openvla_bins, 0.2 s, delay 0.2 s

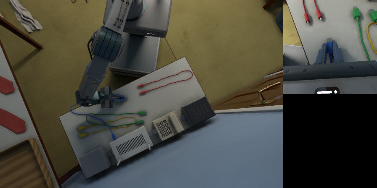R -110 24 1076, 75 4 66, 5 99 -12, 15. Camera 1938, 0 -12 -99

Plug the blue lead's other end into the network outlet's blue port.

116 136 109 126 130 145 0
